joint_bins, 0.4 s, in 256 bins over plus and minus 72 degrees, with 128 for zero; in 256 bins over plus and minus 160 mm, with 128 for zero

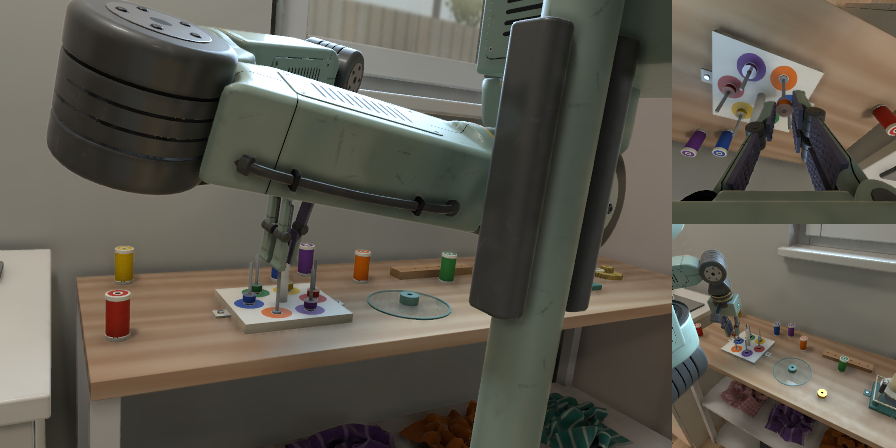R joints -96 96 70 143 83 92 112, 531 130 103, 23 9 -97, -34 94 0, 18. Torso joints 617. Base. Camera -125 406 280, 87 -47 -18, -46 -88 9

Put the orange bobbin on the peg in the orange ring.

127 124 139 131 139 124 127 30 128 128 128 128
